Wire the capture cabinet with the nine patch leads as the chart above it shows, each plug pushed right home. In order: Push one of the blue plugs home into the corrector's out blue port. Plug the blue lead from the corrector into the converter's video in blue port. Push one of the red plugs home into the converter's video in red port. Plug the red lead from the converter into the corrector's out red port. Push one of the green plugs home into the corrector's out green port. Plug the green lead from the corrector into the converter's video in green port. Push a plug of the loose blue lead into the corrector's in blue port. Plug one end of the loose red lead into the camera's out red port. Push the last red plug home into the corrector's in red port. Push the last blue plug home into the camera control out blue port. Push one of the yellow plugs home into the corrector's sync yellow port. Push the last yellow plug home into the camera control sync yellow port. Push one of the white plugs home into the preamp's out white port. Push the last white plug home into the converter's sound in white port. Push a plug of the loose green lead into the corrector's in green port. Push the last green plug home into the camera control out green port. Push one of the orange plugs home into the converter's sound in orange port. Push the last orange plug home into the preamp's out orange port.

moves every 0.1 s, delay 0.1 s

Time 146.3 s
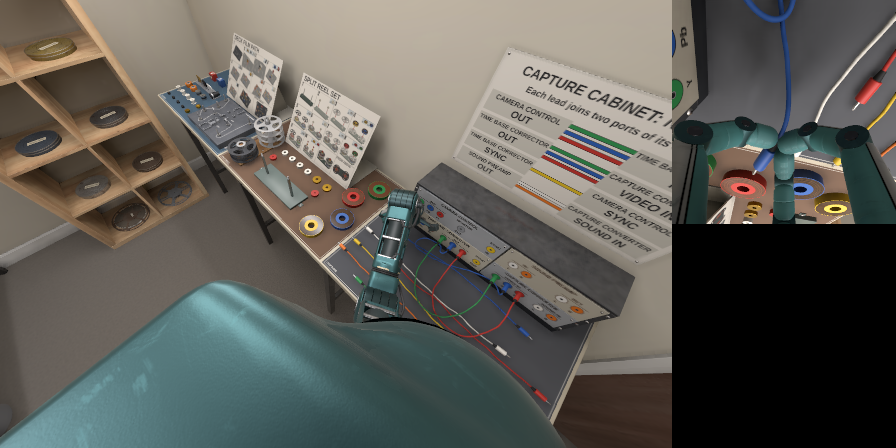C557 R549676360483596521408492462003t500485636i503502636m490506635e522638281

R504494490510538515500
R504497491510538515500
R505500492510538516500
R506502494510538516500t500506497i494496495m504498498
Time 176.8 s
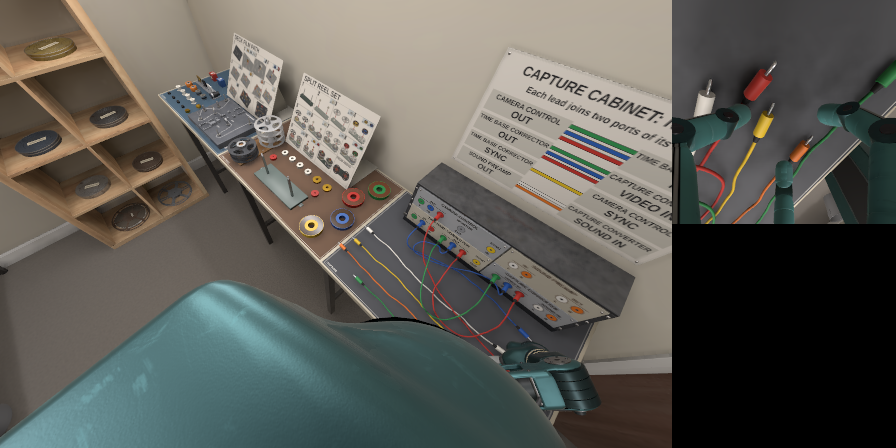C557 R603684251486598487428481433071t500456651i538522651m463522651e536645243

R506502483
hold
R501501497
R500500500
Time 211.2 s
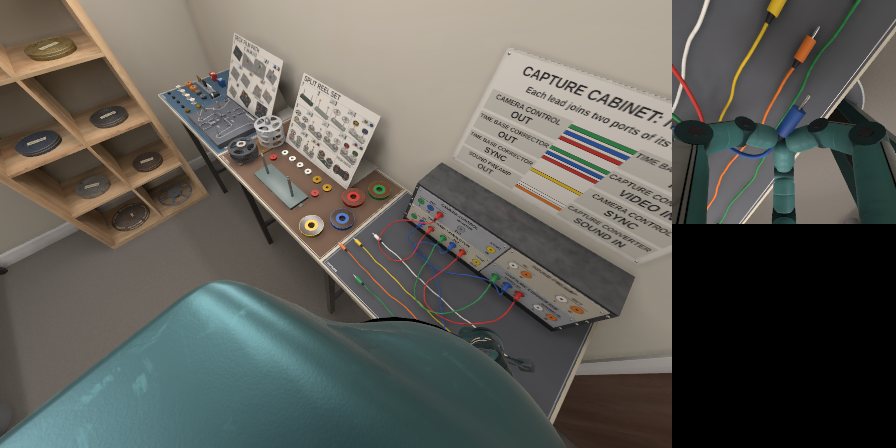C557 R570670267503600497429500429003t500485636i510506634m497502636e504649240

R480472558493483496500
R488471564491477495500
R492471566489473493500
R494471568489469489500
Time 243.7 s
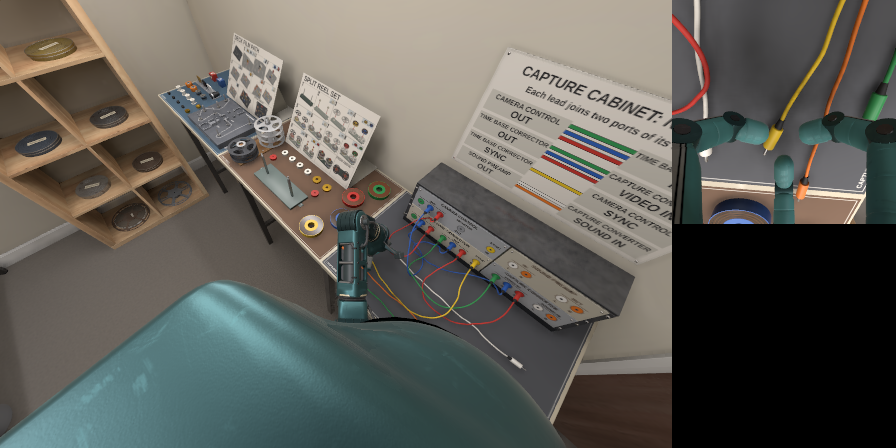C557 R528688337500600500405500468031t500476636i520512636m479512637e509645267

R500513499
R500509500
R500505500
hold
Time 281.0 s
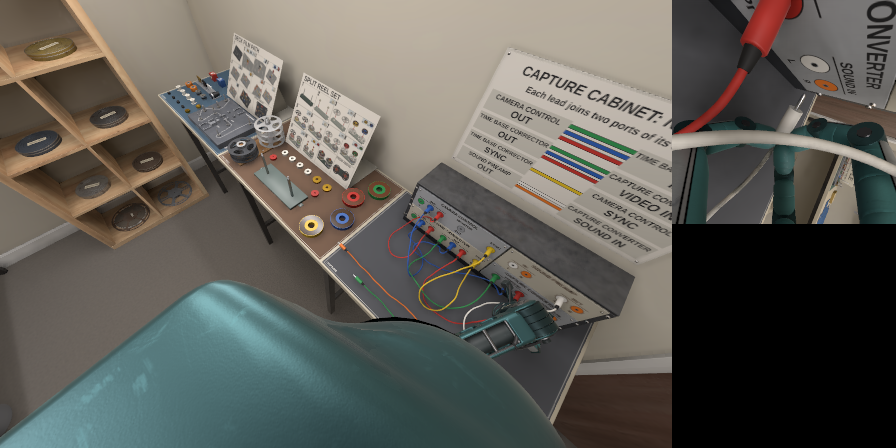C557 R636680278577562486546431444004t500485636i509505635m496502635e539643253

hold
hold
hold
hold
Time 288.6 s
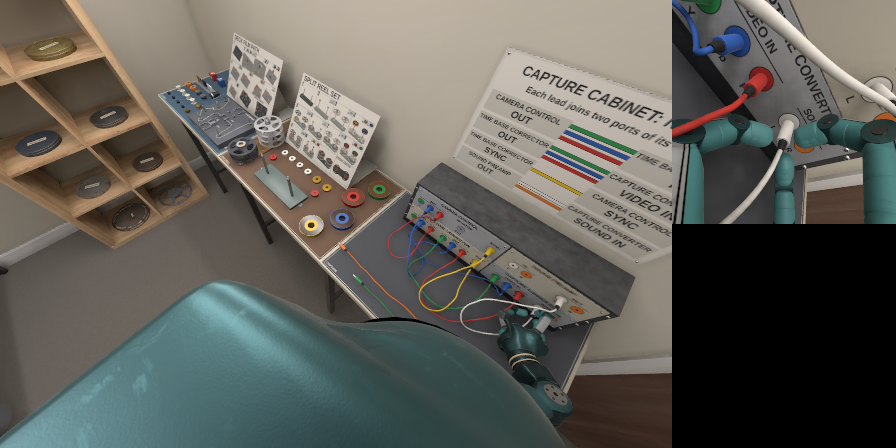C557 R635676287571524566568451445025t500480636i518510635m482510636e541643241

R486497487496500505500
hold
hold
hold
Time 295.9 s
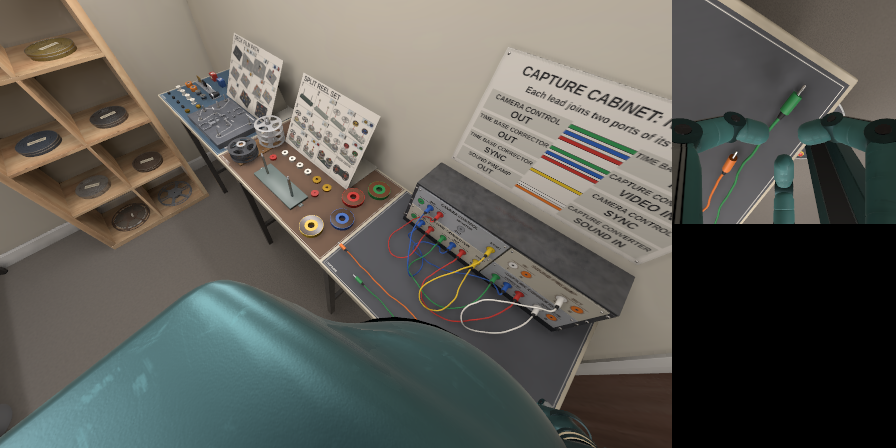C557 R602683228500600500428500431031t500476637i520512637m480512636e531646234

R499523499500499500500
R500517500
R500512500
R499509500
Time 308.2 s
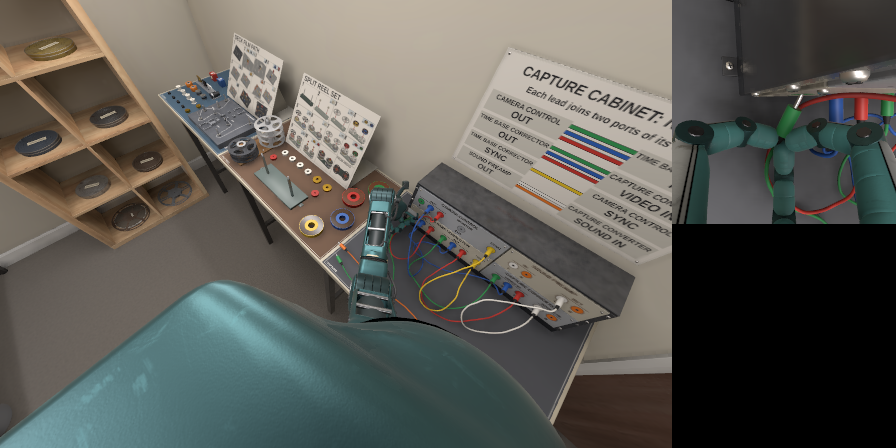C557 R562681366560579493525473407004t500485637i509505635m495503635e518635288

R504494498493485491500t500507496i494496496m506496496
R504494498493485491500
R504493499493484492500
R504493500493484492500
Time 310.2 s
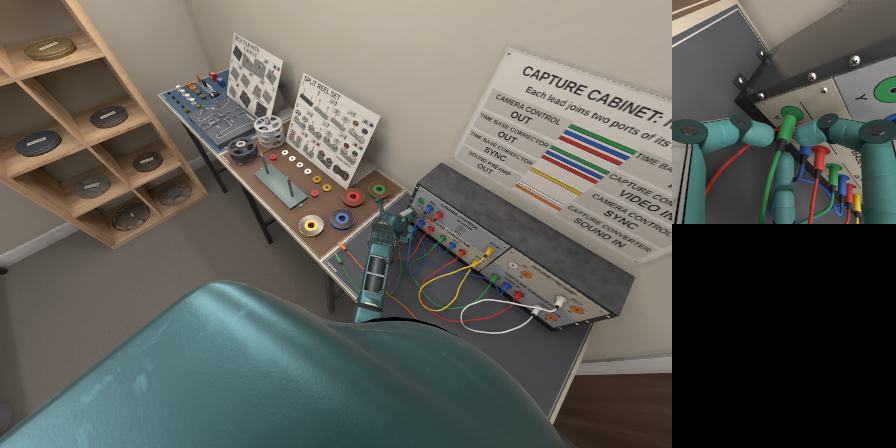C557 R565677367576537553565452441023t500481636i517510637m482510637e514647261

R504500503510489490500t500503499i497498498m503498498
R505500504508496491500t500507496i492495494m509495494
R504500505505499494500t500503500i496498500m504498500
Rt500503501
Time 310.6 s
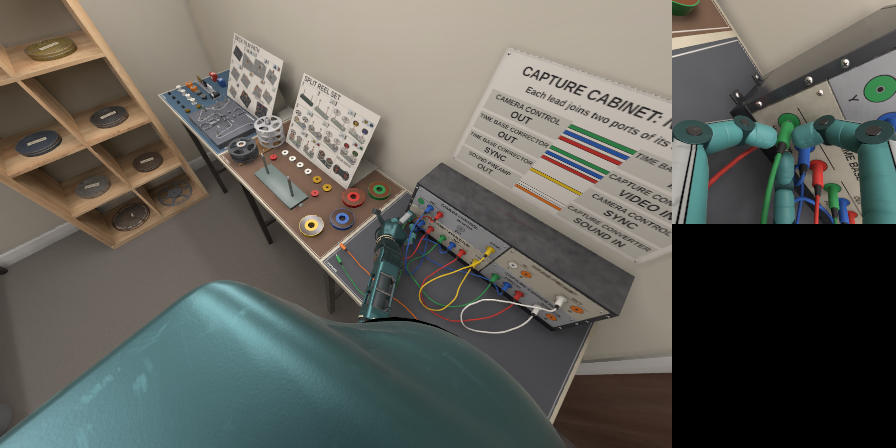C557 R566676369573518567565451442011t500486634i512507634m487507634e514648259

Rt500497502i503502503m501499503
Rm503498501
Rm504498500
Rm505497500
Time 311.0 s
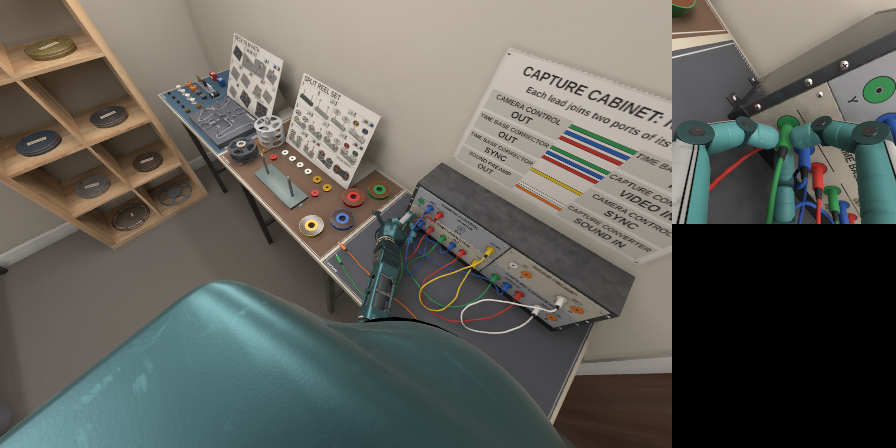C557 R566676369573517567565451442014t500484636i514508637m488507637e514647259

hold
Rm505497500
Rt500506497i492495495m507496494
Rt500514491i482490486m516491485
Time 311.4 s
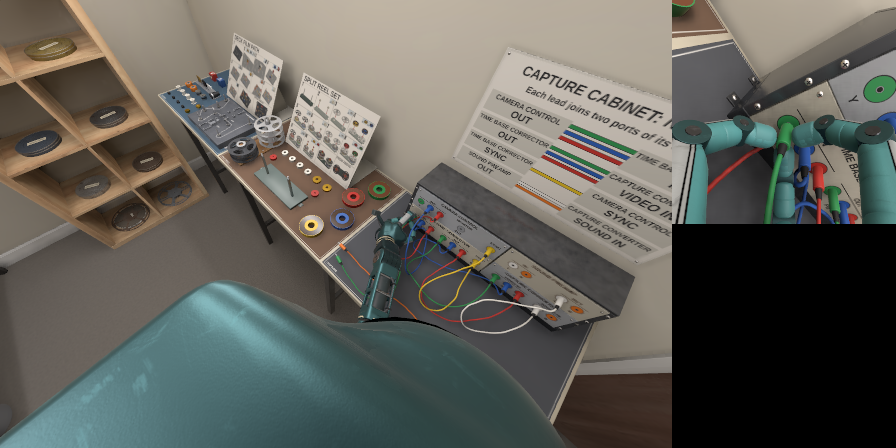C557 R566677369573517567565451442010t500484636i514508636m492504637e514647258

Rt500520486i476486477m522487475
Rt500518486i476486477m522487476
hold
R500501502t500518486
R501501503i475486477
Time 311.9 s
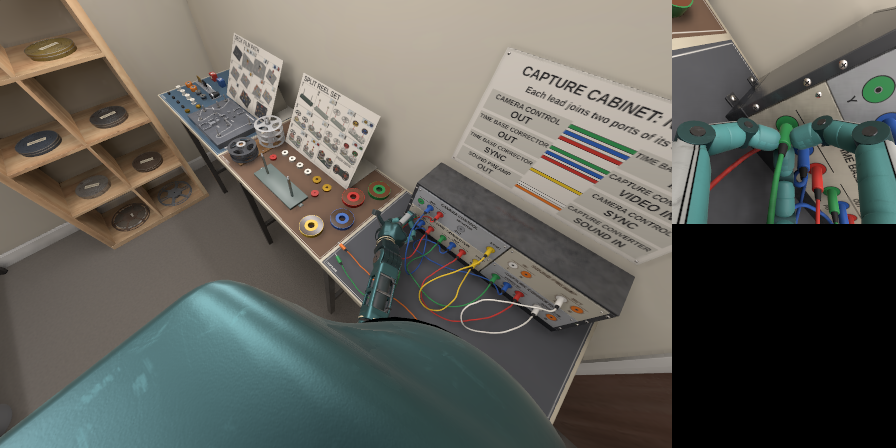C557 R566676369573517567565451442007t500487635i513507636m493504635e514647259

R502501504
R504501505
R506501507
R508501509
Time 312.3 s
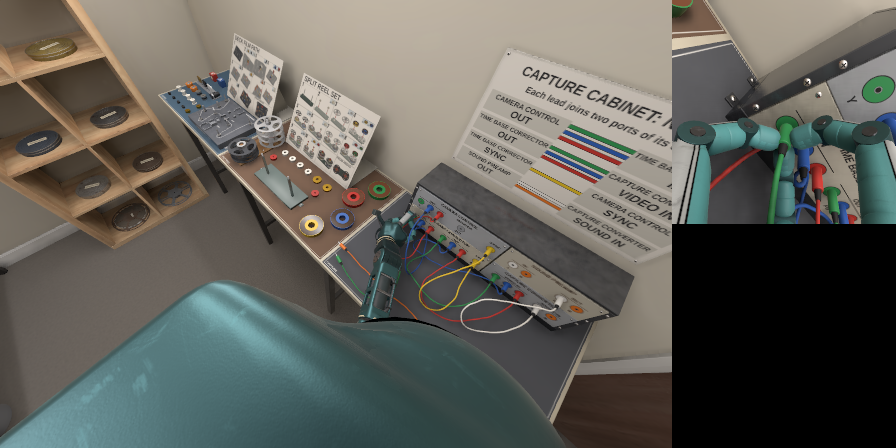C557 R567676370573516567565451442007t500487635i513507636m493504635e515647260

R510501511
R511502512
R511502513
hold
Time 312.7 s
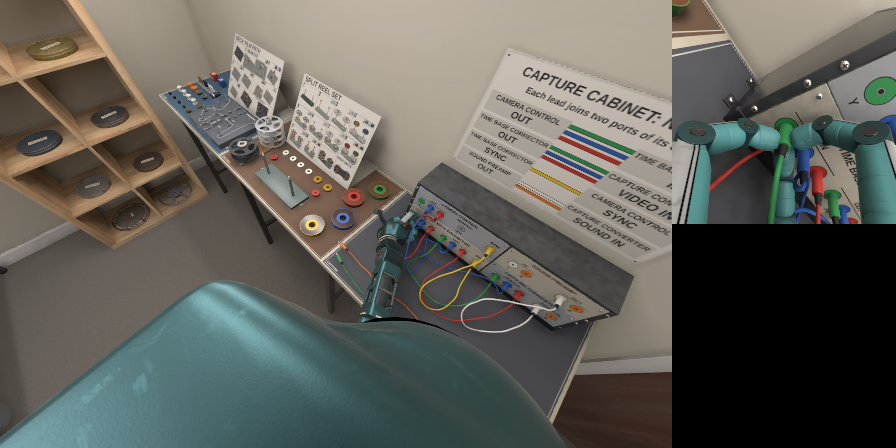C557 R569677371572516567565451442008t500487635i513508635m493504635e516647262

hold
R505501507
R502501504t500518487i475486479
R501500503t500512491i481489485m516491484
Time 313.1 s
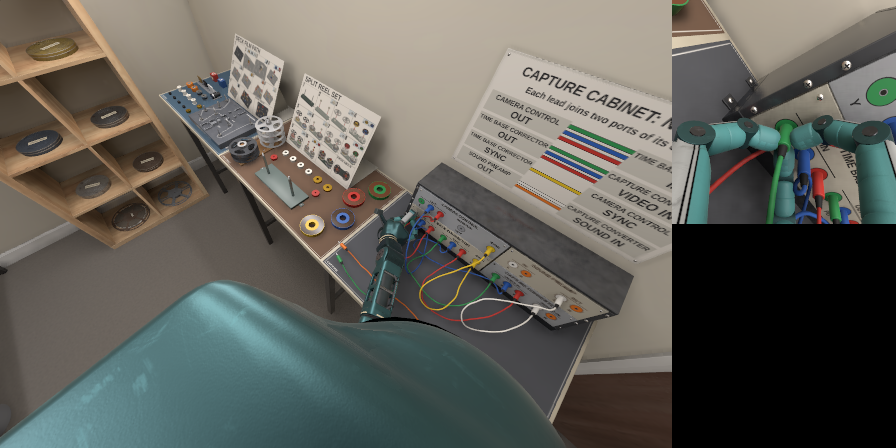C557 R568677370572516567565450442007t500487635i513507635m493504635e516647261

R500500502t500501498i494497496m501499496
R500499502t500493502i504502501m490506501
R499499502t500491502i506504501m488507501
R499499500t500491502i508504502m487507502
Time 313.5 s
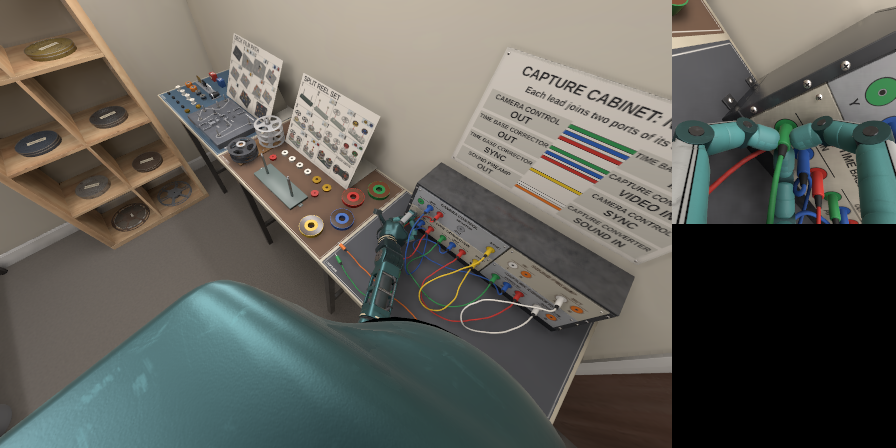C557 R568676370572517567565451442013t500484635i513508635m489506635e515647260

R497500497t500496501i505503502m490506502
R493500492498500502500i501501500m493504501
R487499487497500504500t500501500
R481497483495500506500
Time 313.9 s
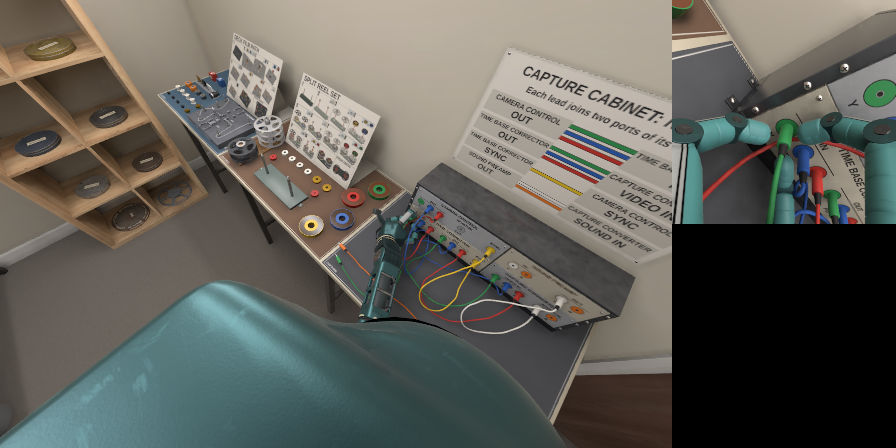C557 R564676367572521567566451443030t500478637i519511636m477513637e513648257

R478495482493500507500m500500501
R478493494m503498500
R480492509m504497500
R477490517
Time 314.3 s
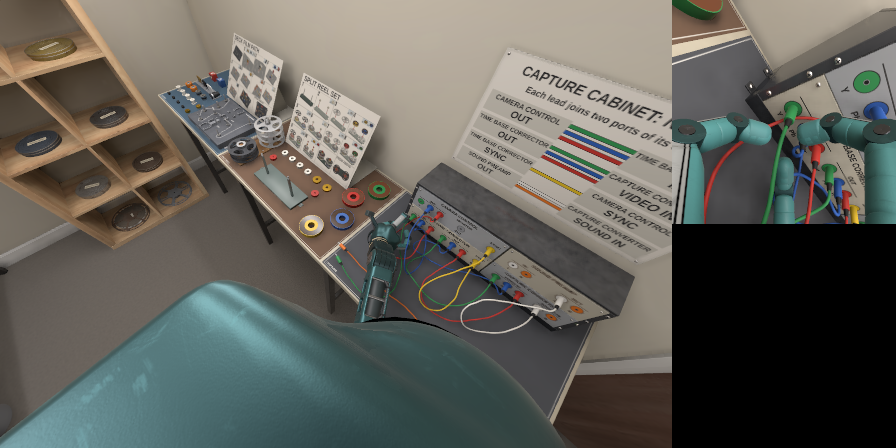C557 R556674364570529565569452446029t500478637i519511636m478513637e511648254

R475488517499499498500m504498499
R478488508495492488500
R483489498490485477500
R484490491487480469500
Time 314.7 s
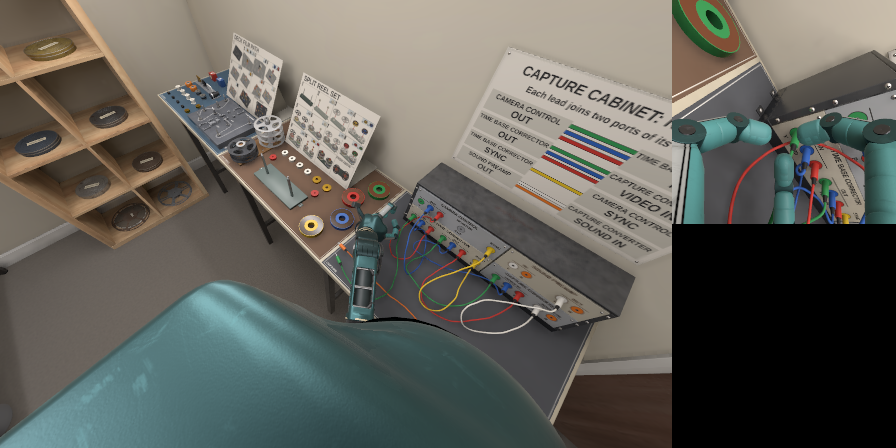C557 R546668368567522571565436458026t500478637i519511636m482510636e510648255

R483491489485478465500m499500500
R482493487484477465500
R480494486484476465500
R479496485484476466500
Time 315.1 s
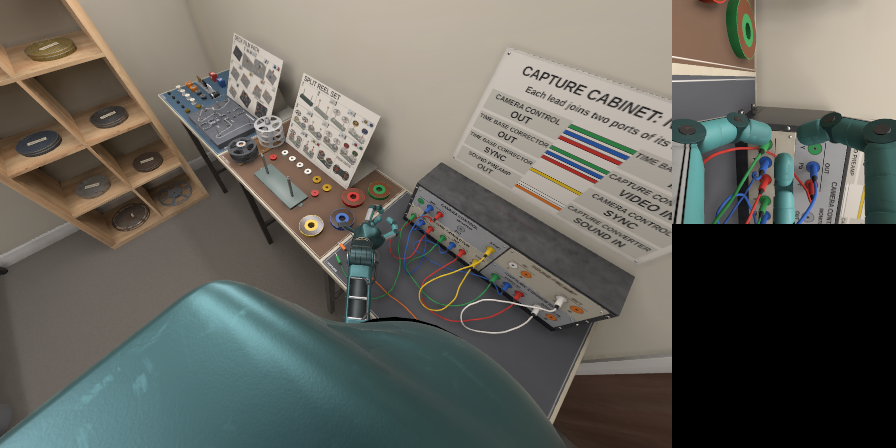C557 R538665364551511586536407490026t500479637i519511636m481511637e509649247

R478497483483476466500
R478497482483475467500
R478498482483475468500
R477500482482475470500
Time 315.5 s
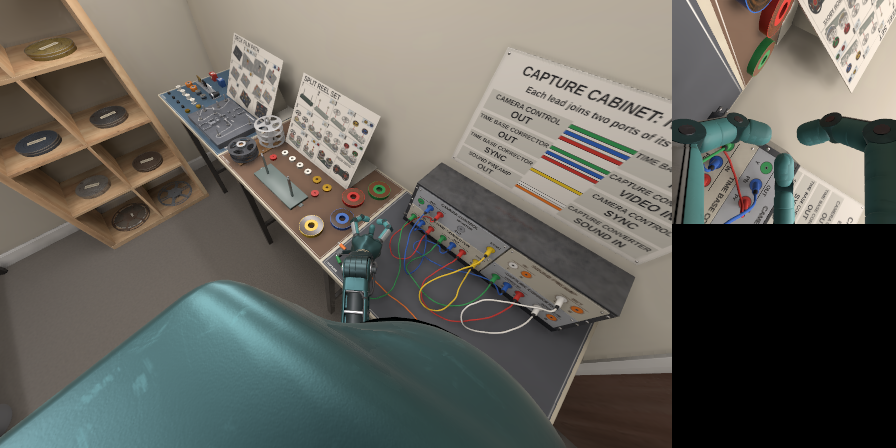C557 R528664357522516596484403519027t500479637i519511636m481511637e508649239

R477501482482474471500
R478501483481473471500
R478502483481473472500
R478503483481474474500
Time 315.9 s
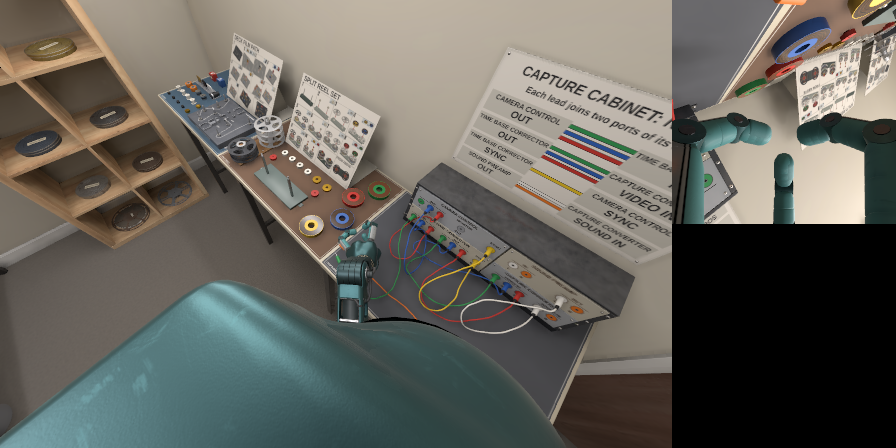C557 R516665348493542590431432527027t500479637i519511636m481511637e508649238

R479504484480474475500
R481505486479473475500
R482505488478473477500
R484506490477474478500
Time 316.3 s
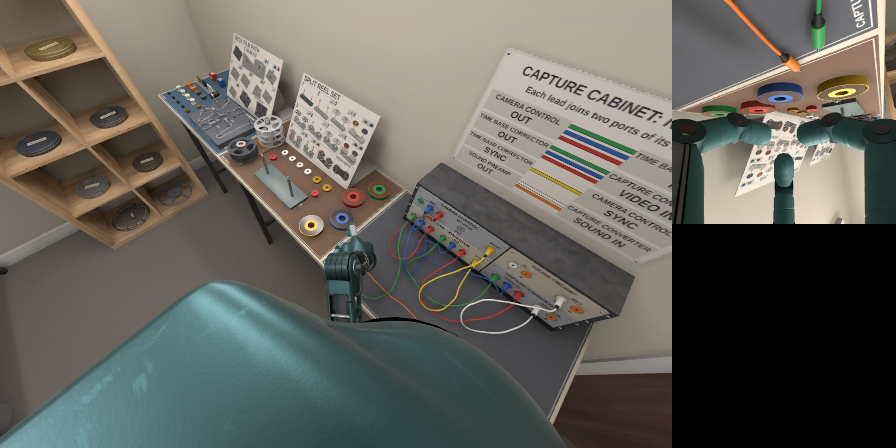C557 R508667341483569571407465512027t500479637i519511636m481511637e508649245

R487507491476476480500
R489508493474478482500
R491508496473480484500
R494507499475483486500
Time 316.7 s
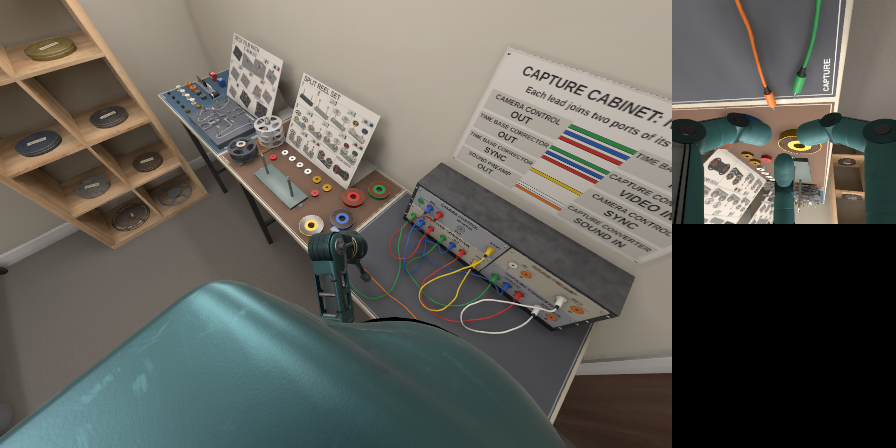C557 R503671337488593535401493486027t500479637i519511636m481511637e504647260

R496505500477487489500
R498504500482491492500
R499502500488494495500
R500501500494497498500
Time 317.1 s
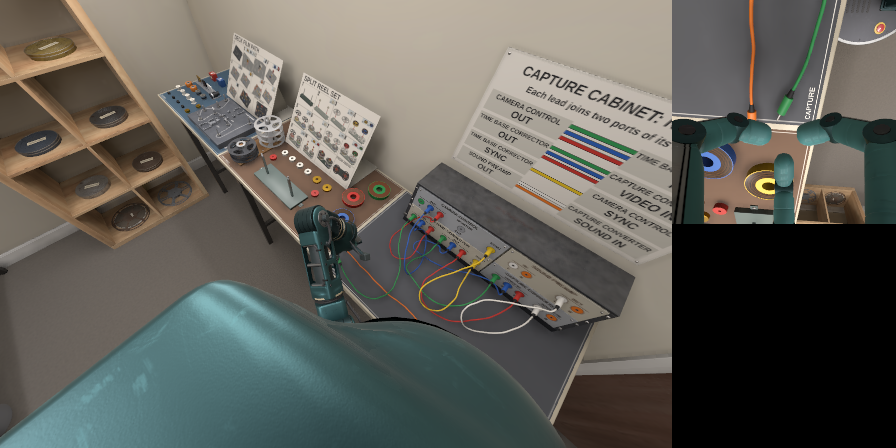C557 R502674336500600502405500468027t500479637i519511636m481511637e501644271

hold
hold
R501512495500502500500t500497500i502501500m498501500
R502524491500503500500
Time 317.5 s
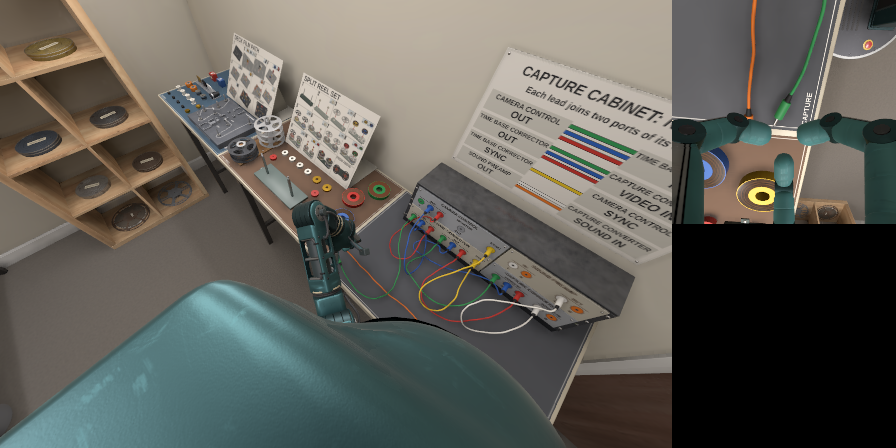C557 R502674336500600500405500468027t500479637i519511636m481511637e501644271

R502528489500504500500
R502526490500504500500
R501522493
R500518498
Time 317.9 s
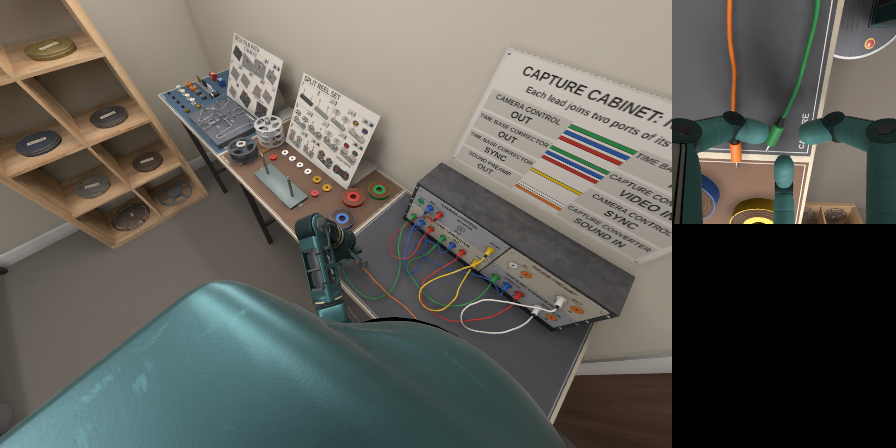C557 R503686331500600499404500473031t500476637i521512636m479512637e502646265

R500513500
R500509500
hold
R500501500
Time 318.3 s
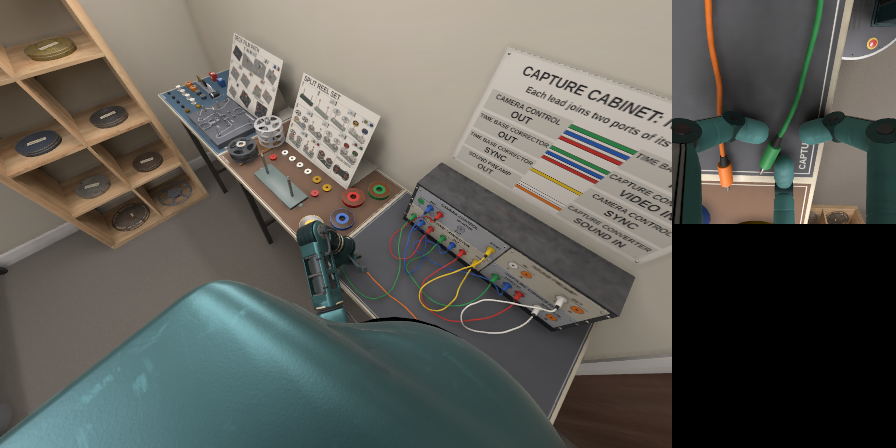C557 R503691331500600500404500473031t500476636i521512636m479512636e502646264

Rt500504500i498499500m502499500
Rt500506500i496498500m504498500
hold
Rt500504500i496498500m504498500
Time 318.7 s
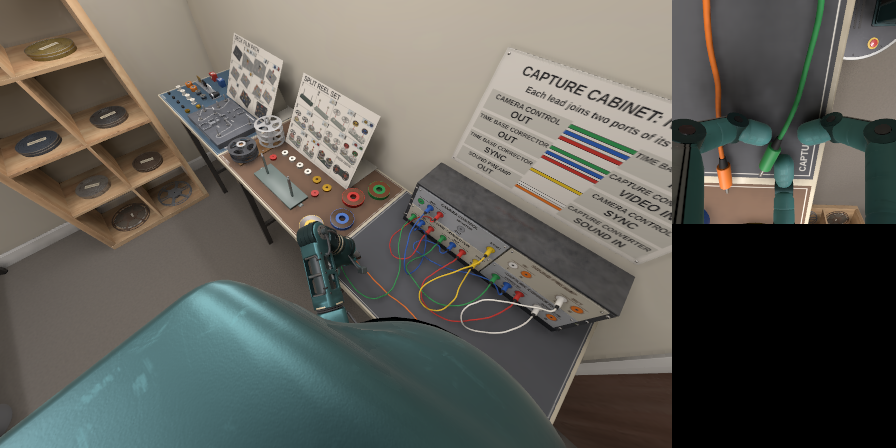C557 R503691331500600500404500473024t500481636i518510636m482510636e502646264

Rt500503500i496498500m504498500
Rt500503500i496498500m504498500
Rt500503500i496498500m504498500
Rt500504500i496498500m504498500
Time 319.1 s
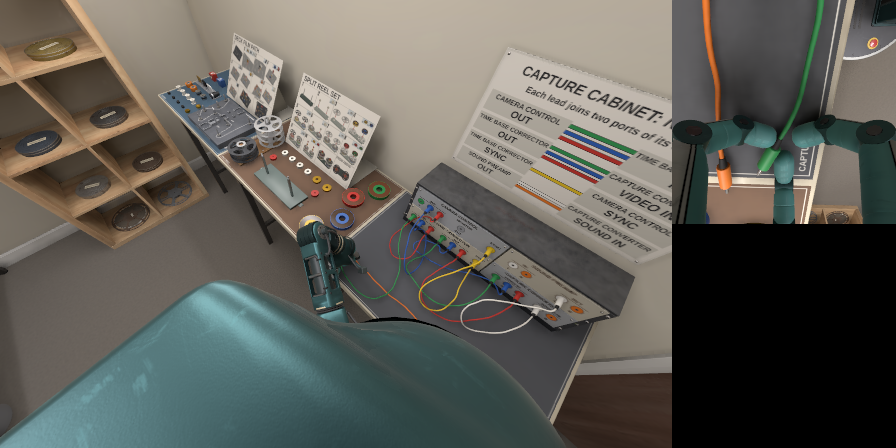C557 R503691331500600500404500473016t500484636i514508636m486508636e502646264

Rt500499500i496498500m504498500
Ri496498500m499500500
Ri496498500
Ri496498500
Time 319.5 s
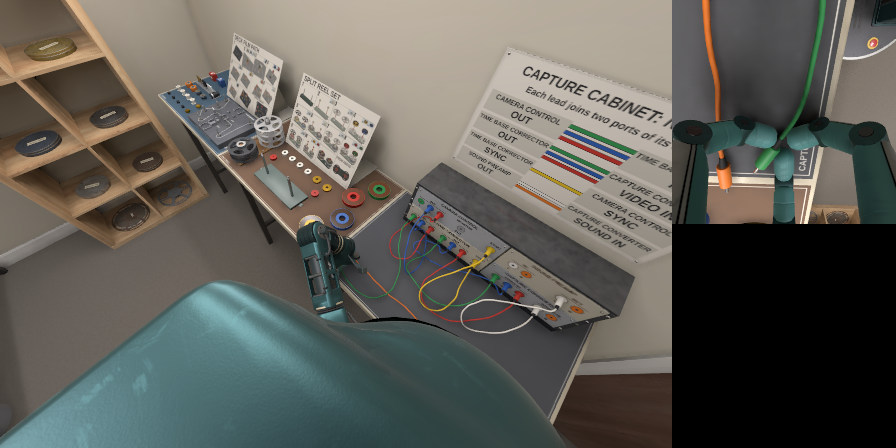C557 R503691331500600500404500473012t500483636i509505636m486508636e502646264

Ri496498500
Ri496498500
Ri496498500
Ri496498500
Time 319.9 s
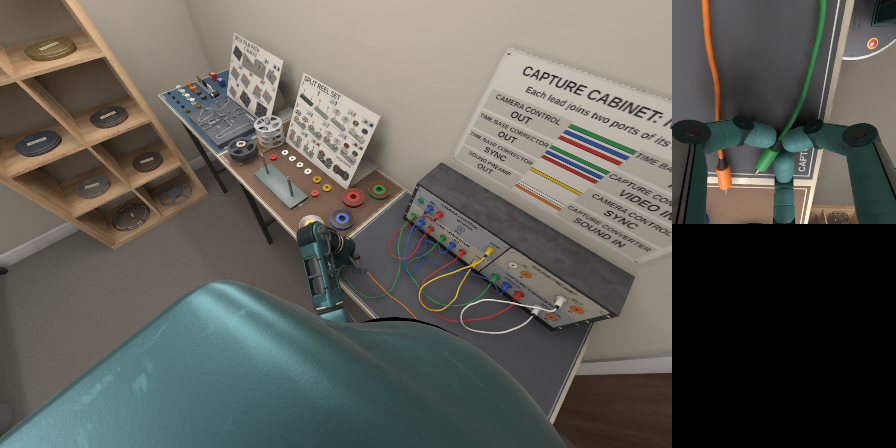C557 R503691331500600500404500473010t500483636i505503636m486508636e502646264

Ri496498500
Ri496497500
Rt500502499i499499498m502499499
Rt500505498i496498496m505497497
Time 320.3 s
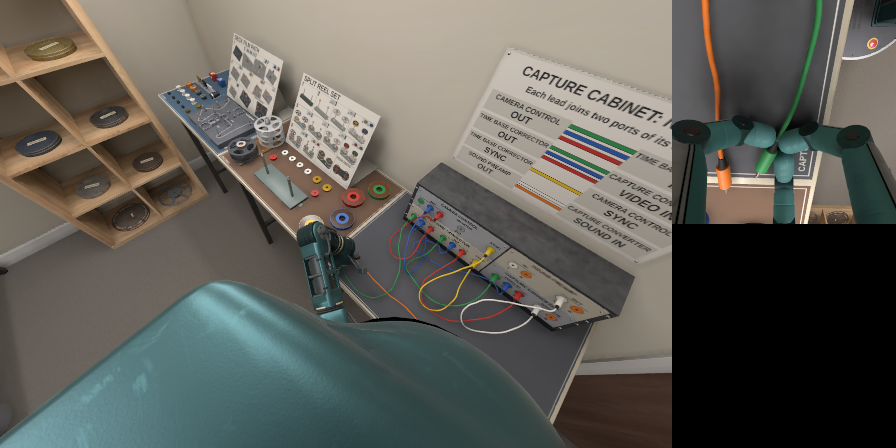C557 R503691331500600500404500473008t500483636i503502637m486508636e502646264

Rt500507496i494496494m508496495
Rt500505498i495497496m505497497
hold
hold
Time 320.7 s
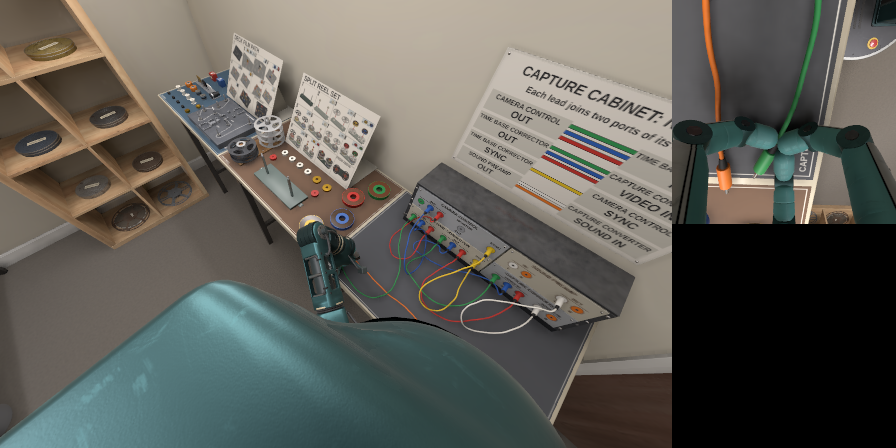C557 R503691331500600500404500473004t500485636i503502636m489506634e502646264

hold
hold
R500496500
R500491500501501501500
R501487501505502502500
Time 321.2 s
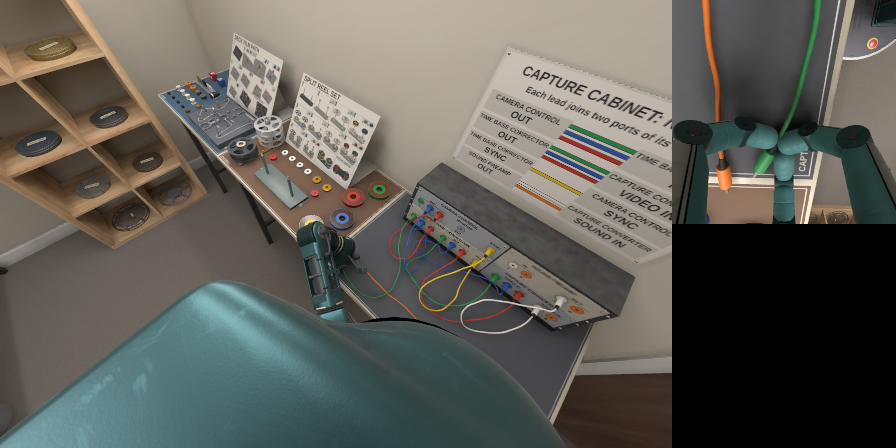C557 R502690331500600500404500473004t500485636i503502636m490506634e502646264

R503484502508504504500
R507481505513509508500
R511479510516515513500
R519476520519521516500
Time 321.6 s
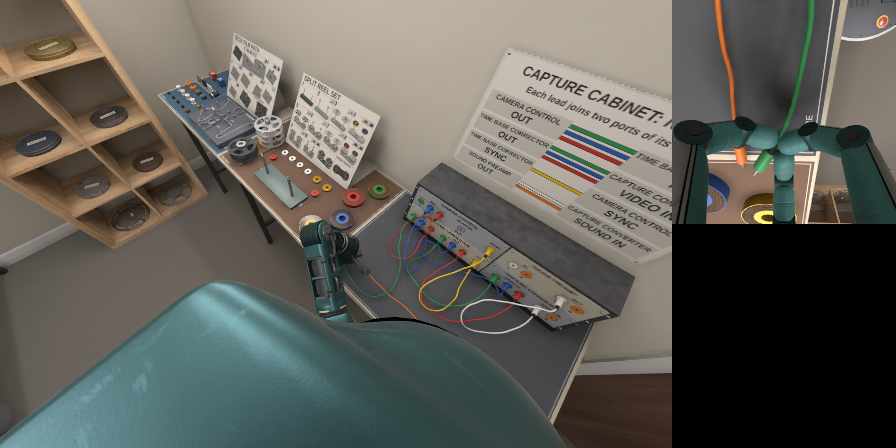C557 R505681334489598519401492486004t500485636i503502636m490506634e505647260

R526474530519526518500
R532475538517528519500t500505498m503498499
R536477542515528519500i494496495m504498498
R539480543513528518500t500506497i493496495m505497498
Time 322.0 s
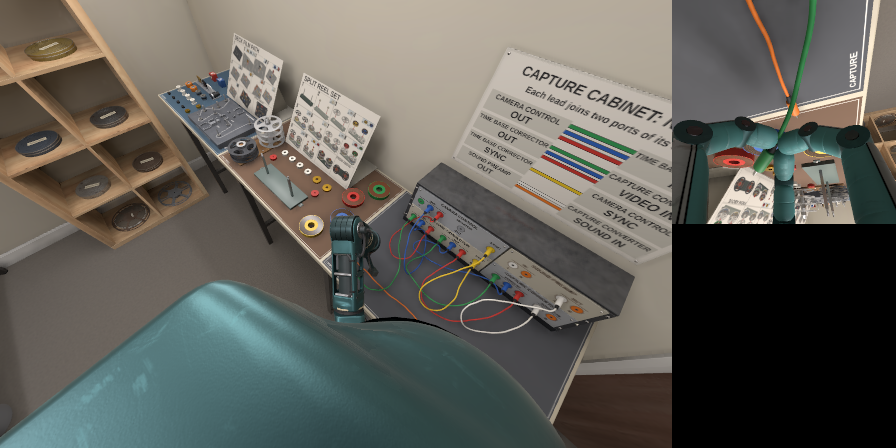C557 R516671348478586547407468516004t500485636i503502636m490506634e510646267

R542482542510527518500i492495494m505497497
R546483538509527519500t500507496
R549485532508528519500
R547488519507525515500m505497497
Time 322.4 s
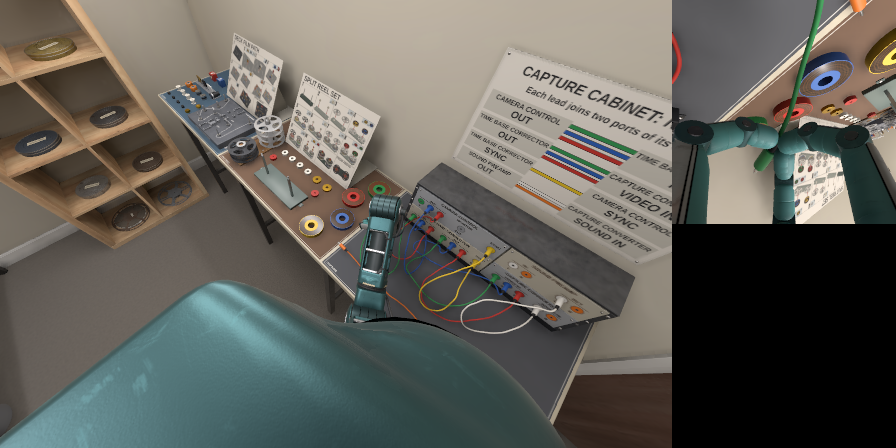C557 R538662368481569570437437546003t500485636i503502636m491505635e520640278

R543491505506520511500
R532495494504513505500t500506497i493496495m504498498
R521497489502507501500t500505497i494496495m503498498
R510499492501503499500
